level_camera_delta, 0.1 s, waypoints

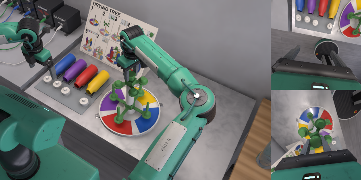R 14 877 782, 0 100 -2, -74 -1 -67, 38. L -352 858 781, 2 100 0, 86 -1 -52, 110. Base. Camera 1141, 3 78 63, 100 -4 0

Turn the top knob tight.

R501499500500529499490 L500500500499500500500 B499500500
